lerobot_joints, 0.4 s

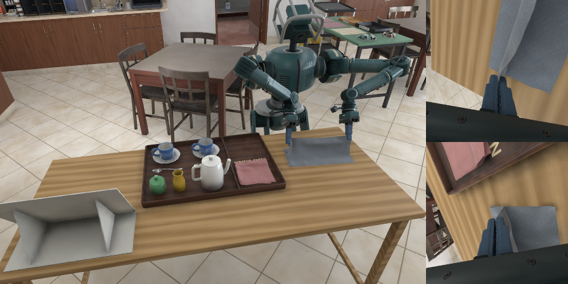R joints 117 20 -128 133 -121 76 36, 402 -117 87, 59 -17 -79, -80 6 -60, 2. L joints 106 57 -121 138 -136 62 0, 421 176 87, 58 -13 -80, -80 5 -59, 2. Torso joints 353. Base. Camera 1495 -584 863, -83 8 -56, 12 99 -4
{"right_j1.pos": 117.3, "right_j2.pos": 19.7, "right_j3.pos": -128.3, "right_j4.pos": 133.3, "right_j5.pos": -121.3, "right_j6.pos": 76.1, "right_j7.pos": 35.8, "right_grip.pos": 2, "left_j1.pos": 105.9, "left_j2.pos": 57.0, "left_j3.pos": -121.0, "left_j4.pos": 137.8, "left_j5.pos": -136.0, "left_j6.pos": 61.8, "left_j7.pos": 0.0, "left_grip.pos": 2, "t1.pos": 353.4, "forward.pos": 0.0, "left.pos": 0.0, "turn_left.pos": 0.0}

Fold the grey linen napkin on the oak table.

{"right_j1.pos": 122.1, "right_j2.pos": 24.4, "right_j3.pos": -124.8, "right_j4.pos": 126.0, "right_j5.pos": -108.7, "right_j6.pos": 71.1, "right_j7.pos": 19.5, "right_grip.pos": 3, "left_j1.pos": 113.5, "left_j2.pos": 53.5, "left_j3.pos": -119.0, "left_j4.pos": 128.9, "left_j5.pos": -116.3, "left_j6.pos": 59.5, "left_j7.pos": -11.3, "left_grip.pos": 3, "t1.pos": 353.2, "forward.pos": 0.0, "left.pos": 0.0, "turn_left.pos": 0.0}
